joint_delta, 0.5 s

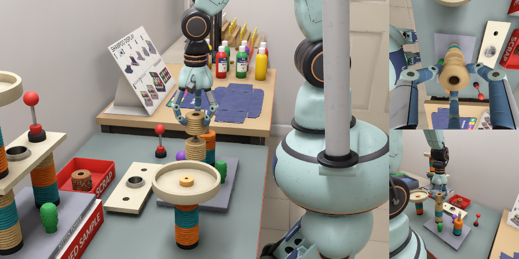R joints -20 2 137 -4 33 41, 278 105 250, 0 0 -100, 95 -30 0, 50, tips 0 -33 146, 29 17 146, -29 17 146. Torso joints 281. Base. Camera -96 1153 706, 31 -86 -40, -94 -34 0

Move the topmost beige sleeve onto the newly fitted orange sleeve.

R685459492542545281485t500509497i489493497m511493497 B500500500
